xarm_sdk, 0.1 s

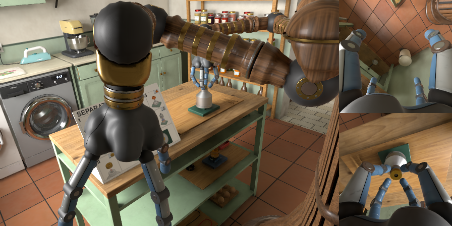R 574 -371 988, 0 0 -100, 99 14 0, 43, tips 0 -32 179, 32 0 179, 0 31 179, -32 0 179. L 373 636 1158, 13 7 -99, -30 -95 -10, 195, tips 0 110 179, 110 0 179, 0 -110 179, -110 0 179. Base. Camera 119 910 1491, 42 -79 -44, -89 -45 -6
right.set_servo_cartesian([574.1, -371.3, 988.2, -179.9, -0.2, 98.2])
right.set_gripper_position(189)
right.move_thumb(0.0, -31.6, 178.8)
right.move_index(31.9, 0.0, 178.9)
right.move_middle(0.2, 31.4, 178.6)
right.move_ring(-31.6, -0.4, 179.0)
left.set_servo_cartesian([373.5, 636.4, 1158.2, -174.1, -5.9, -18.0])
left.set_gripper_position(850)
left.move_thumb(0.0, 109.8, 178.8)
left.move_index(109.8, 0.0, 178.8)
left.move_middle(0.0, -109.8, 178.8)
left.move_ring(-109.8, 0.0, 178.8)
base.move(0.0, 0.0, 0.0)

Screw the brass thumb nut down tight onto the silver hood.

right.set_servo_cartesian([574.2, -370.5, 986.1, -179.9, -0.2, 121.7])
right.set_gripper_position(190)
right.move_index(31.8, 0.0, 179.0)
right.move_middle(0.2, 31.5, 178.6)
right.move_ring(-31.7, -0.4, 179.0)
left.set_servo_cartesian([373.2, 636.2, 1156.8, -174.1, -6.0, -18.0])
